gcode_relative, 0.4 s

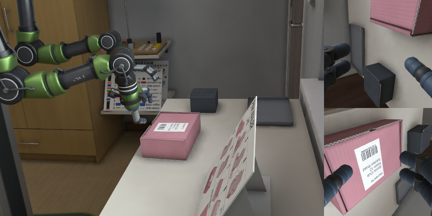R 513 -92 893, 24 70 -67, 17 65 74, 57, tips 0 -40 146, 12 34 148, -12 34 148. L 513 148 899, 80 -21 -56, -54 14 -83, 65, tips 0 41 145, 12 -40 147, -12 -41 147. Base. Camera 661 -1362 1390, -7 93 -36, 100 4 -8

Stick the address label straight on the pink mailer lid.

T1 G91 G1 X-15.1 Y-27.6 Z9.2 A0.7 B-2.4 C-2.4 S66.7
T1 M100 (index) 0.0 2.1 -0.5
T1 M100 (middle) 0.0 2.0 -0.5
T2 G91 G1 X0.0 Y1.8 Z2.9 A0.0 B0.0 C0.0 S65.9
